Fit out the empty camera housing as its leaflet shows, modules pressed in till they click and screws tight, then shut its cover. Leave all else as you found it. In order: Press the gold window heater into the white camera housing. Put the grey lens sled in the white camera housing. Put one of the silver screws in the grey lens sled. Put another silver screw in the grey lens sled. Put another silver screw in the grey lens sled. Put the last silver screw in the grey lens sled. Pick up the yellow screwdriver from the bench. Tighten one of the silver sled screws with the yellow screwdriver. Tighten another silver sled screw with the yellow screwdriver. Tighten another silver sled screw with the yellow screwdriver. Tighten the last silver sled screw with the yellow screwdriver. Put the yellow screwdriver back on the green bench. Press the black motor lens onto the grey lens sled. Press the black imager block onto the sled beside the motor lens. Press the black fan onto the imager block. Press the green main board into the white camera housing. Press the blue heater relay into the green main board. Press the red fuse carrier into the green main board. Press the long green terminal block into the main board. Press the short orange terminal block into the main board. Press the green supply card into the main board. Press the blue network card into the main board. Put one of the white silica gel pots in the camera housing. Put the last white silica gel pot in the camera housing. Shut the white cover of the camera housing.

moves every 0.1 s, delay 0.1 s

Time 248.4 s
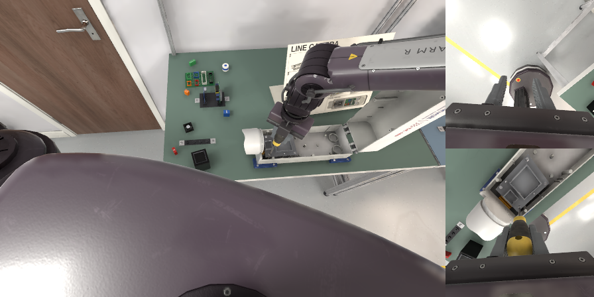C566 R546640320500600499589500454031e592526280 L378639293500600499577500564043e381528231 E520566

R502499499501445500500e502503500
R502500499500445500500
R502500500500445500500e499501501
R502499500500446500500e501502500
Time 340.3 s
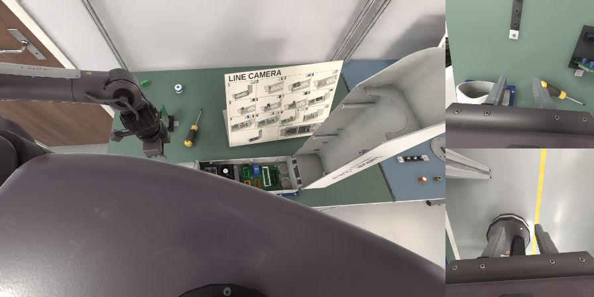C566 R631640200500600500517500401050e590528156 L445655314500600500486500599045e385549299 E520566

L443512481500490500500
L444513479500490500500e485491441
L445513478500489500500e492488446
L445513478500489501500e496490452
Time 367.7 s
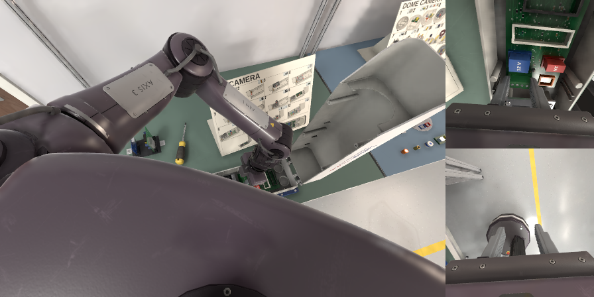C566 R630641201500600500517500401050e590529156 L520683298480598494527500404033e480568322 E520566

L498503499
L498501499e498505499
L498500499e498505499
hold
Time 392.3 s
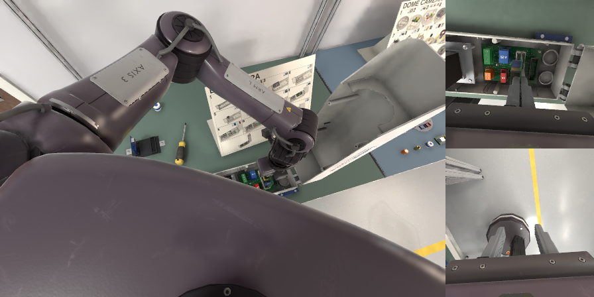C566 R630641200500600499517499401050e590528156 L540665297500600500596500527001e480561324 E520566

L498507499
L498508499
hold
hold
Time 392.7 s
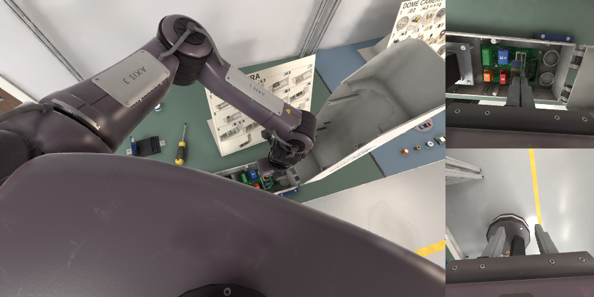C566 R630642201500600499517500401050e590528156 L540666298500600500596500527001e480561324 E520566

L499502499
L499500499
hold
hold
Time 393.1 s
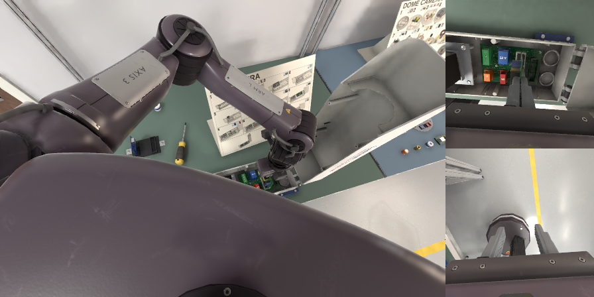C566 R630641201500600499517499401050e590528156 L540666297500600500596500527001e480561323 E520566

hold
L499499499
hold
hold
hold
L499499499500500500510
L499499499500500500508
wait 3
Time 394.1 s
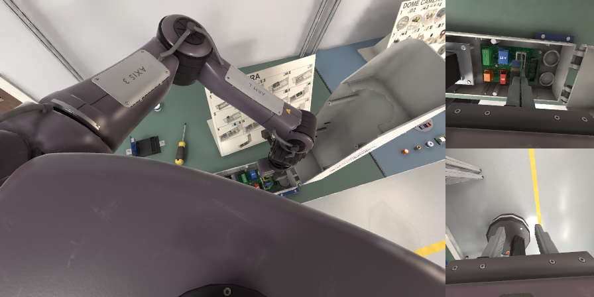C566 R630641200500600499517499401050e590528156 L540666297500600500596500527006e480561323 E520566

hold
L498496500
L498488500
L494480501
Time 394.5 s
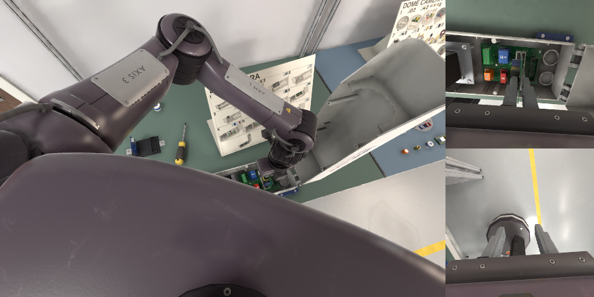C566 R630641200500600499517499401050e589528156 L539665297500600500596500527008e480561324 E520566

L485476503
L473478506500500500503
L456489510
L446498513500500500506
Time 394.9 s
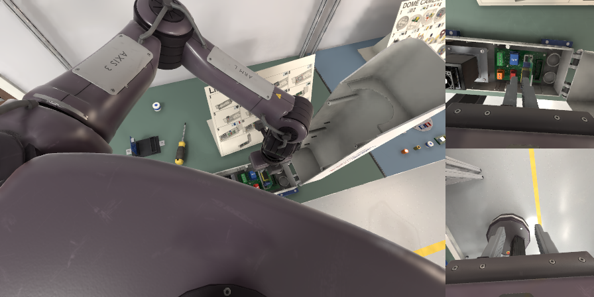C566 R630642201500600500517500401050e589528156 L531656300500600500596500527008e472556328 E520566

L442501513e449491511
L441501513500500500503
L443501513
L443501513500500500503
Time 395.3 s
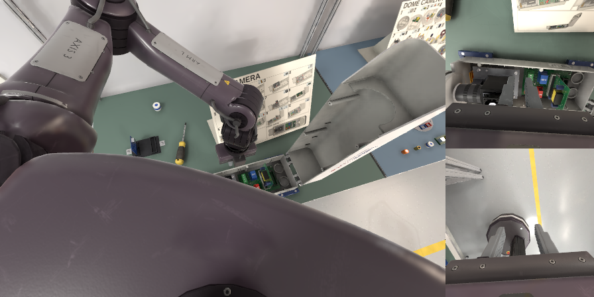C566 R630641200500600499517499401050e590528156 L506656306500600500596500527017e450552332 E520566

L443500513
L442500513e442489484
L442501513e438495477
L443501513e436504467
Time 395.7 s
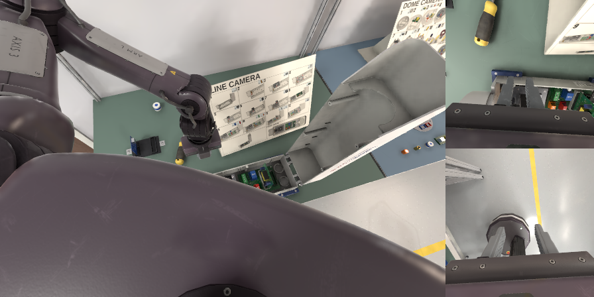C566 R630641200500600499517500401050e590528156 L481656312501600500596499527020e422548328 E520566

L442501513e438506459
L442501514500500501503e445503456
L442502513e454501454
L443501514500500500500e462501451
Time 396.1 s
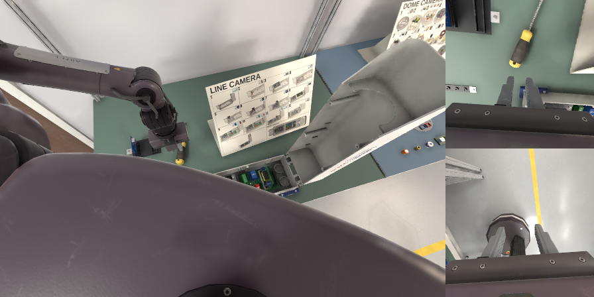C566 R631641200500600500517500401050e591528156 L456657318500600500596500527020e395550311 E520566

L443501514
L443501513500500500503
L443501514
L445501513
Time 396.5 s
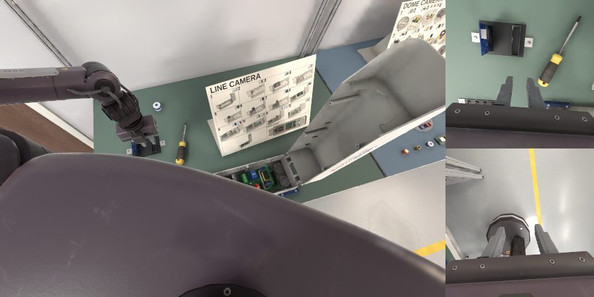C566 R631641201500600500517500401050e591528156 L430657325501600500596500527023e380549290 E520566

L449501511
L459503509
L477509505
L491511502
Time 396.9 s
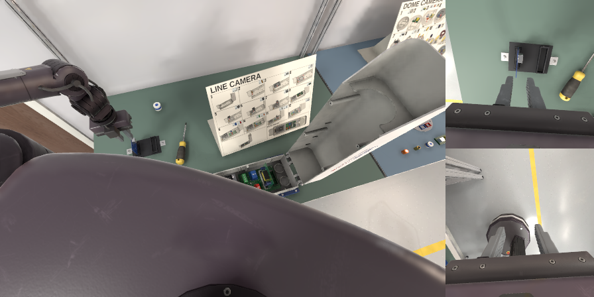C566 R631641201500600499517499401050e591528156 L410659330500600500596500527023e376549279 E520566

L498506501
hold
hold
L500500498
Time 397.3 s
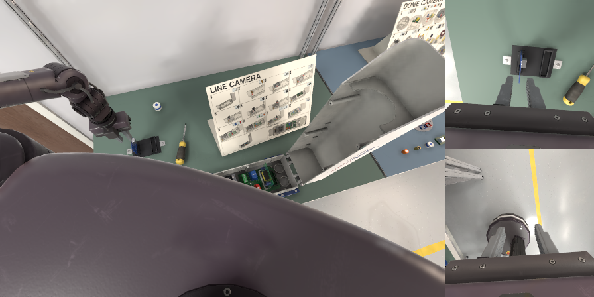C566 R631641201500600499517499401050e591528156 L409661330500600500596500527023e376549280 E520566

L500504498
L500513499
L500521499
L501523500
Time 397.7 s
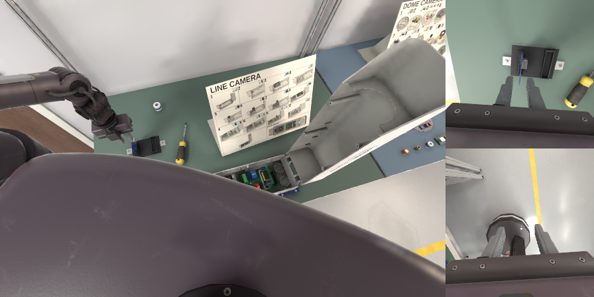C566 R631641201500600499517499401050e591528156 L409665331500600500596500527023e377549282 E520566

L500521499
L500517499
L500512499501500500477
L500506499
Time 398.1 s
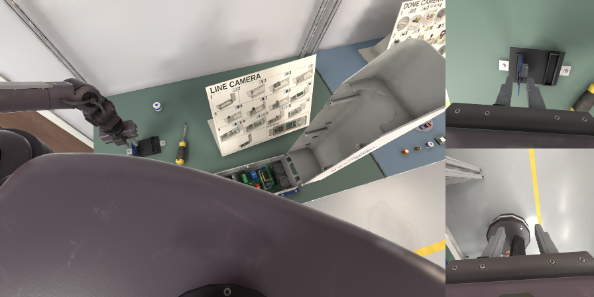C566 R631641201500600499517499401050e591528156 L409674330500600500596500527023e380550288 E520566

L500501499
hold
hold
hold
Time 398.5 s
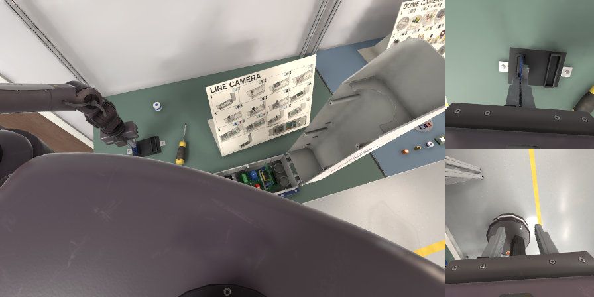C566 R631641201500600499517499401050e591528156 L409675330500600500596500527001e380551289 E520566

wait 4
L500499498
hold
hold
L500491499
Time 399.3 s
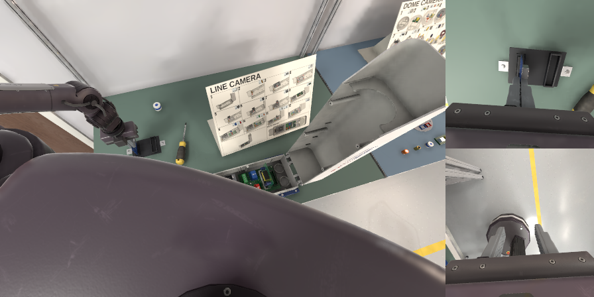C566 R631641201500600499517499401050e591528156 L410675330500600500596500527000e380551289 E520566

L501480499
L502469498
L504460497
L508450497
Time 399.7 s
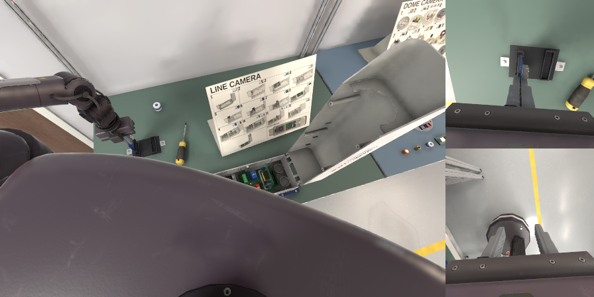C566 R631641200500600499517499401050e591528156 L410665330500600501596500527000e378549283 E520566

L515444496
L527449493
L540461490
L551478488
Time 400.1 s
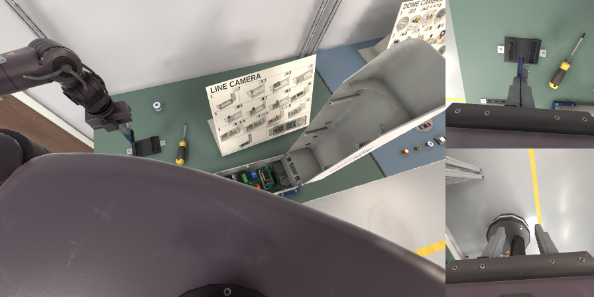C566 R631641201500600499517499401050e591528156 L420643328500600501596500527000e375548275 E520566

L558492487
L561498486
L561499485e527501555
L560500485e536499557
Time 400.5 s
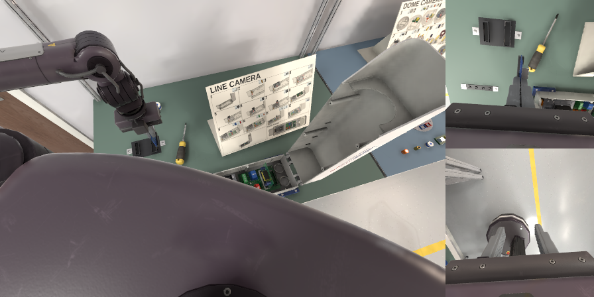C566 R631641201500600499517499401050e591528156 L445639322500600500596500527000e380548290 E520566

L560500485e543498557
L561499484e553496556
Re500501500 L561499484e563489551
L560499485e569486543
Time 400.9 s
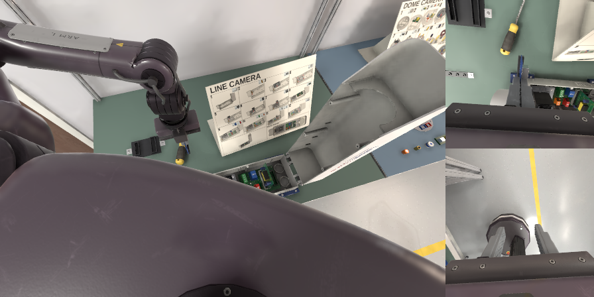C566 R631641200500600499517499401050e591528156 L473639315500600501596500527000e400547315 E520566

L560499485e573486533
Re501500501 L559500484e573490523
L558499484e571497514
L560499484e568497507
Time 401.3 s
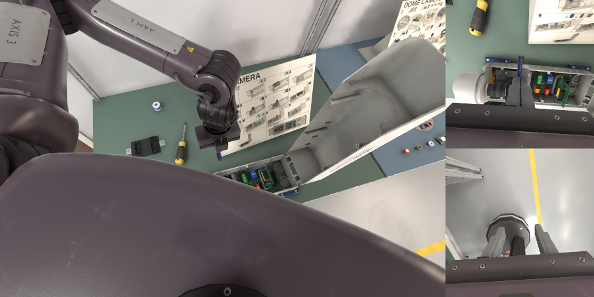C566 R630641200500600499517499401050e590528156 L499639308499600501596500527000e432542331 E520566

L559500485e567494499
L559499486e563496493
L559499485e561503487
L558503485e556509484
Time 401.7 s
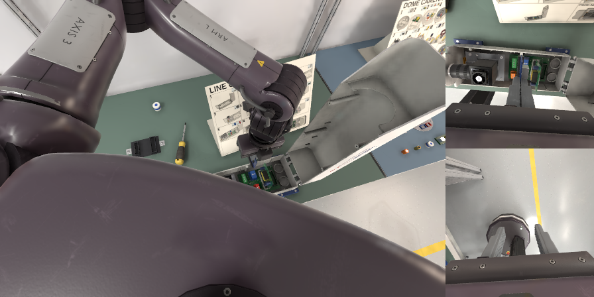C566 R630641200500600499517499401050e590528156 L526639302499600500596501527000e462540331 E520566

L553510486e553511479
L538523490
L522532494
L508533498e512526492
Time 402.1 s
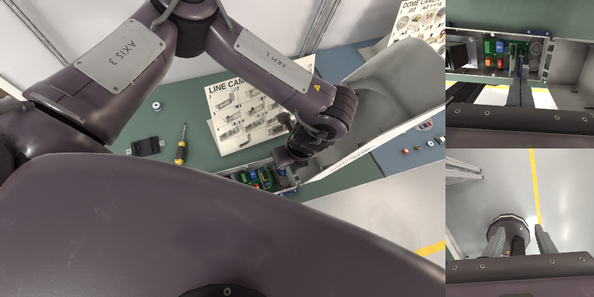C566 R630641201500600499517500401050e589528156 L547646297499600500596501527000e483545323 E520566

L500530500
L497529500
L498528500
L499524499
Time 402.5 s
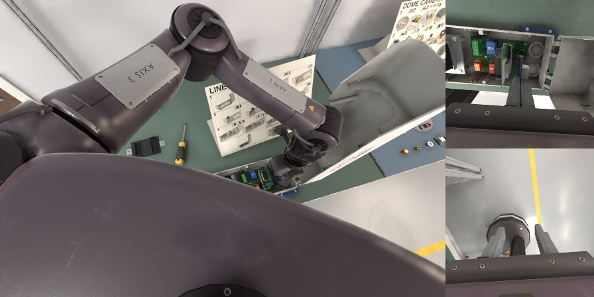C566 R630642200500600499517499401050e590528156 L549661296500600500596500527000e488555320 E520566

L499520499
L498511500
hold
hold
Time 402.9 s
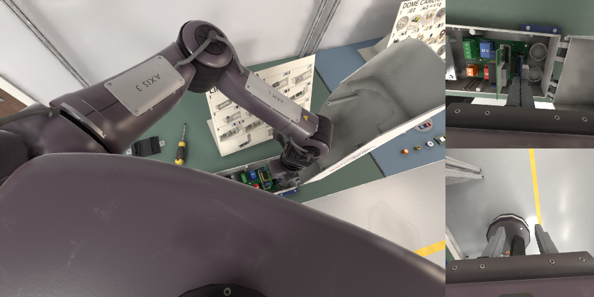C566 R630642201500600499517500401050e589528156 L549668297500600500596500527000e488561319 E520566

hold
hold
hold
L499501500
L498502500
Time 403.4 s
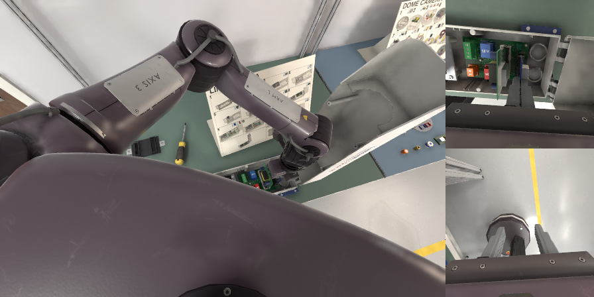C566 R630642200500600499517499401050e590528156 L549668297500600500596500527000e488561319 E520566

L498503499
L498503500
L498504500
L499504499
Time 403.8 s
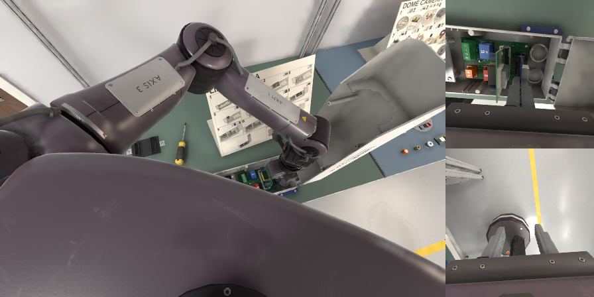C566 R630642201500600499517499401050e590528156 L548670297500600500596500527000e489562318 E520566

L499502499
hold
hold
L499502499
L499503499
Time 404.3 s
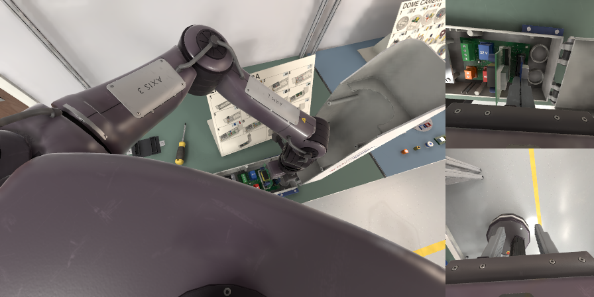C566 R630642200500600499517499401050e590528156 L548671297500600500596500527000e489562318 E520566

L499504499
L499504499e501508498
L499505499e498509499
L499506499e499510498
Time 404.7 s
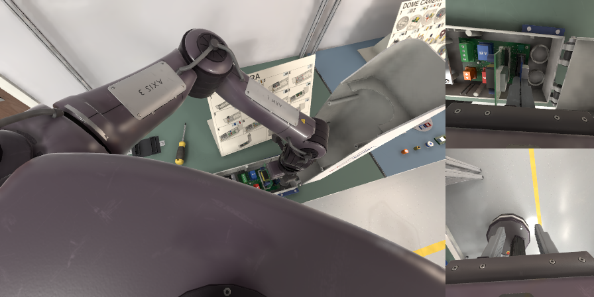C566 R630641201500600500517500401050e590528156 L549672297500600501596500527000e489564318 E520566

L499507499e499509498
L499506499
L499504499
hold
L499502499
L499500499
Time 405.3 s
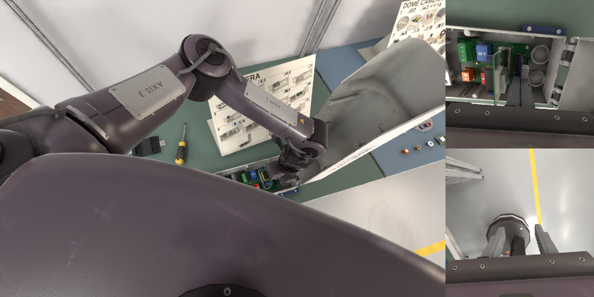C566 R630641201500600499517500401050e590528156 L549673297500600501596500527000e489566318 E520566

hold
hold
hold
L499499499500500500500
hold
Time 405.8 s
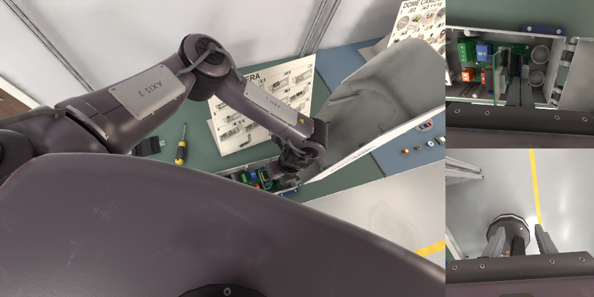C566 R630641200500600499517499401050e590528156 L548673297500600501596500527000e488566318 E520566

hold
hold
L498499499500500499510
L498499499500500499508
L499499499500500500500
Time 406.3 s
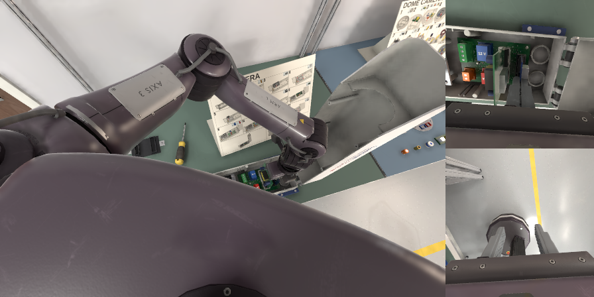C566 R630641200500600499517499401050e589528156 L548673297500600500596500527000e488566318 E520566

hold
hold
hold
L498496500
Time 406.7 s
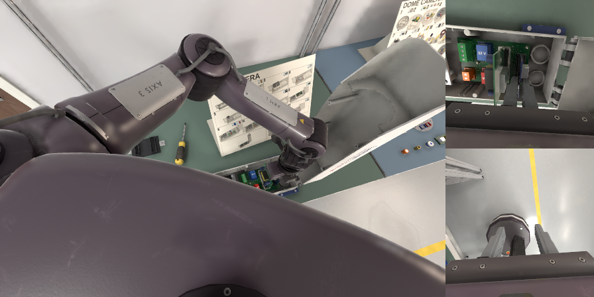C566 R630641200500600499517500401050e589528156 L548672297500600500596500527007e488566318 E520566

L499487500
L499477500
L498466500
L489464504499495499500
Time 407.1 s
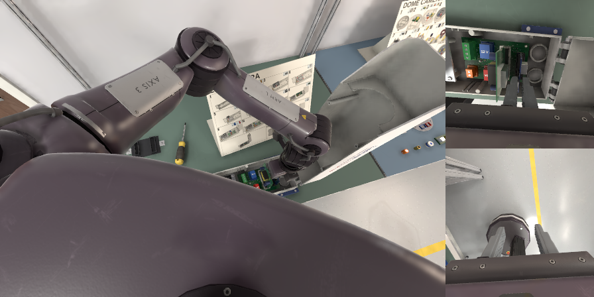C566 R630641200500600499517499401050e589528156 L548667297500600500596500527007e487563319 E520566

L470476513499484497500
L454489521498475495500
L447495525497472494500e435499521
L446497525498471495500
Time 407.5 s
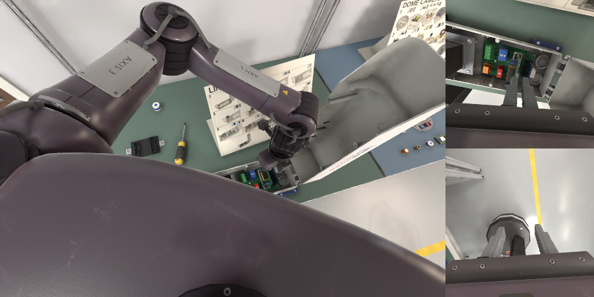C566 R629641201500600500517500401050e589528156 L537656303504600499588497548007e470558328 E520566

L448497524498471495500
L449497523497471495500
L449496524498471495500
L448497526498473495503e432493485
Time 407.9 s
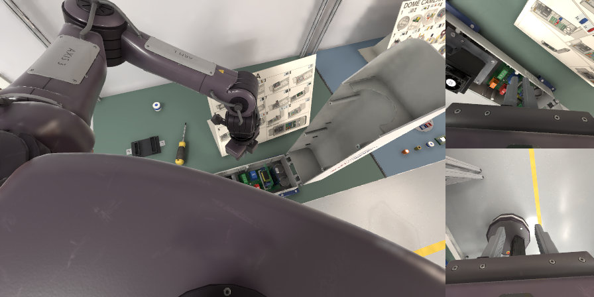C566 R630641200500600499517499401050e590528156 L515655314513599499558493581007e439558331 E520566

L447499527498475495500
L448500529498478496510
L449502530499482497500
L451504532499486497522
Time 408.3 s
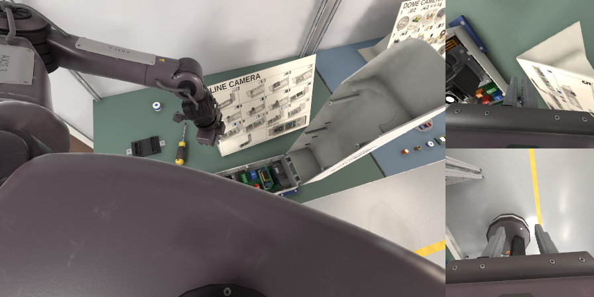C566 R630641200500600500517500401050e590528156 L492654326520598503521493597007e410556322 E520566

L453506534499490498500
L454507536500494499512
L454508536500496499500e485495486
L455509536500495499508e491496491
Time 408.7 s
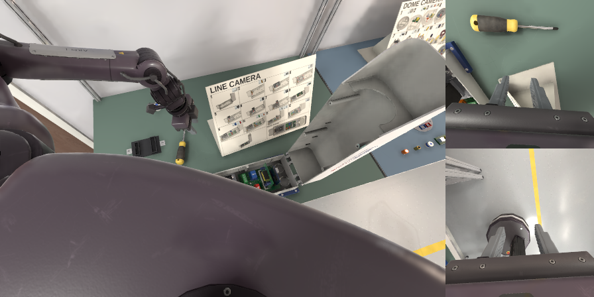C566 R631641200500600500517500401050e591528156 L471657342522597505505493600041e396554311 E520566

L456509537500492499500
L456510537499489498504
L456510539499486497500
L457510539499483497500
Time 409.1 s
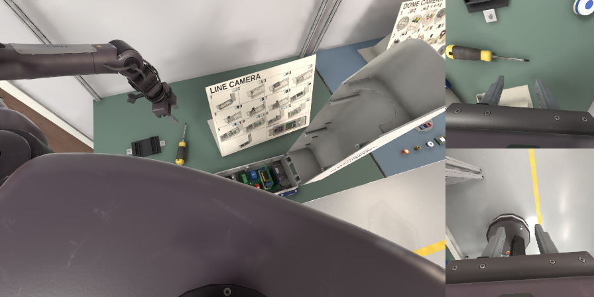C566 R631641200500600499517499401050e591528156 L452661359524597507493495600053e392554307 E520566

L458510539499480497500
L460510538499478497500
L463509535499479496500e511507511
L470509527500484497500
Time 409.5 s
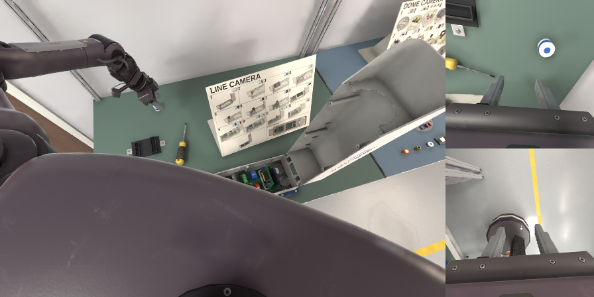C566 R631641200500600499517499401050e591528156 L433666377526596512463498593053e395557309 E520566

L483512516500491499500
L494513505500496500500
L499507500
L499501499
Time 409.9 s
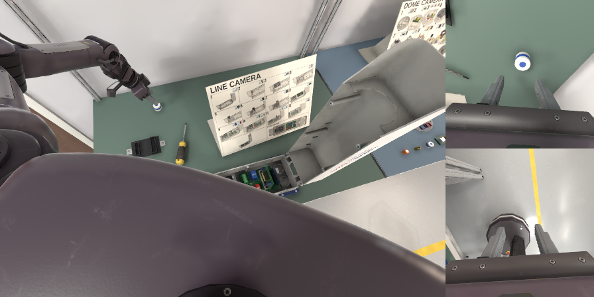C566 R631641200500600499517499401050e591528155 L425671385527595515449500586053e399560312 E520566

hold
hold
L500509499
L499519500
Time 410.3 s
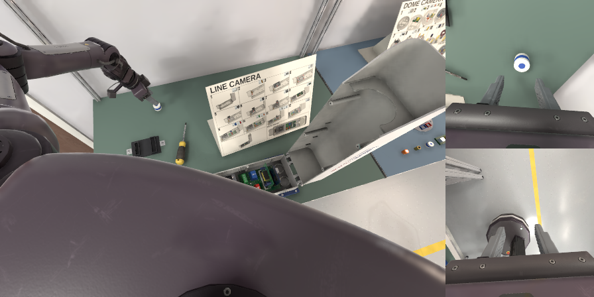C566 R631641200500600499517499401050e591528156 L424672385526595516449500586053e399560313 E520566

L499523500
L499522500
L499519500
L499514500501500500470
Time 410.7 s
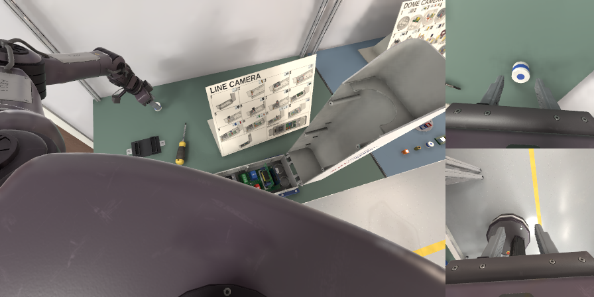C566 R631641200500600499517499401050e591528156 L424681385526595515449500586053e404566315 E520566

L499507499
hold
hold
hold
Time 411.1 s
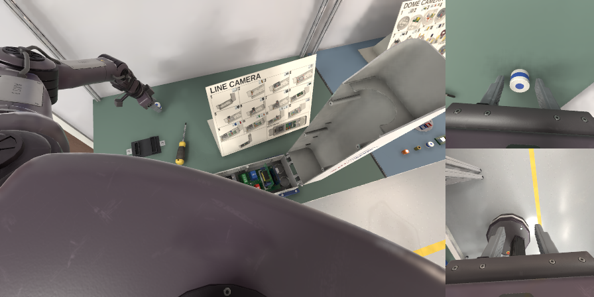C566 R631641200500600499517499401050e591528156 L424685385526595516449500586053e406569315 E520566

hold
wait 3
L500499499500500500490
hold
hold
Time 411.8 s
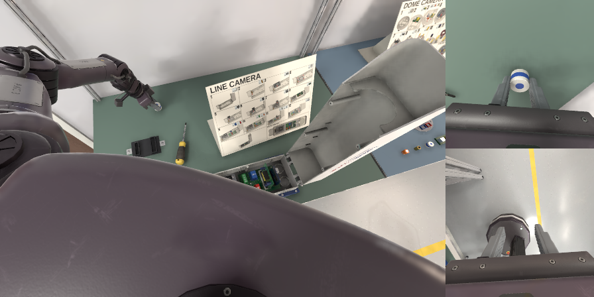C566 R631641200500600499517499401050e591528156 L424685385526595516449500586031e406569315 E520566

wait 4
L500490499
L501479497
L509473490
L519472481
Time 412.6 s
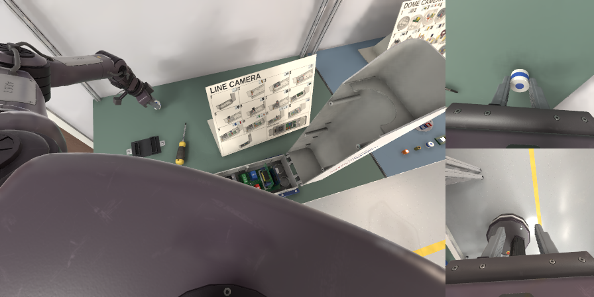C566 R631641200500600499517499401050e591528155 L424681385526595516449499586031e403566314 E520566

L529474471
L537477464e481484485
L541479461e486486488
L542479461
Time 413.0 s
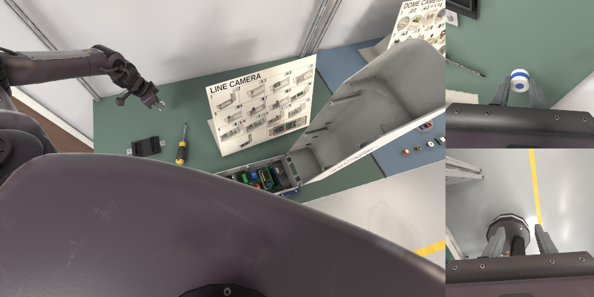C566 R631641200500600499517499401050e591528156 L436670374526595517449499586031e393558307 E520566

L541479461
L541479461
L541479462
L542480463
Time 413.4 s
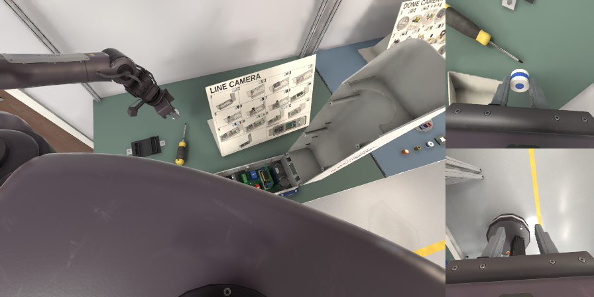C566 R631641200500600499517499401050e591528156 L455661357526595517449499586031e389555303 E520566

L544483464
L546485465e514502517
L548487467e522503524
L549490470e530507528
